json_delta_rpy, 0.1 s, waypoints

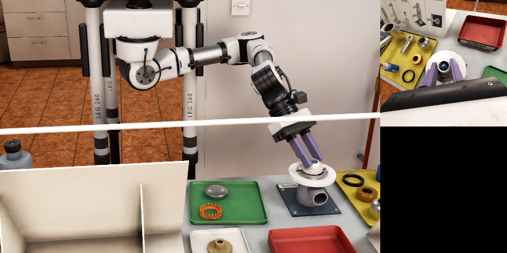R 629 435 118, 58 44 -68, 61 -79 2, 30. Camera 1633 124 663, -91 2 -41, 2 100 0

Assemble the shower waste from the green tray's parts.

{"arm": {"position": {"x": 0.2, "y": 0.3, "z": -12.7}, "rotation": {"roll": 0.8, "pitch": -0.2, "yaw": 0.2}, "grip": 0.19}}
